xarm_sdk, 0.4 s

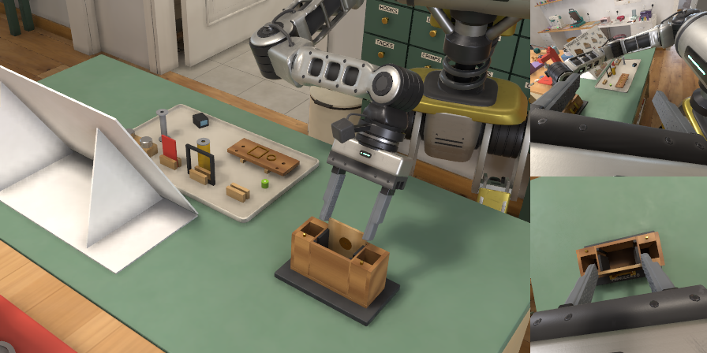R 588 -109 111, 47 -16 -87, -32 -95 0, 65. L 268 106 363, 9 -96 -26, -92 1 -38, 110. Base. Camera 1365 30 734, -78 -27 -57, -33 94 0
right.set_servo_cartesian([588.3, -108.6, 110.5, 179.9, -29.7, -18.5])
right.set_gripper_position(500)
left.set_servo_cartesian([267.9, 105.8, 363.3, -123.6, -62.5, -143.9])
left.set_gripper_position(850)
base.move(0.0, 0.0, 0.0)

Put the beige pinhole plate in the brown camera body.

right.set_servo_cartesian([588.2, -108.5, 101.3, 179.9, -29.7, -18.5])
right.set_gripper_position(423)
base.move(-0.2, 0.0, 0.0)
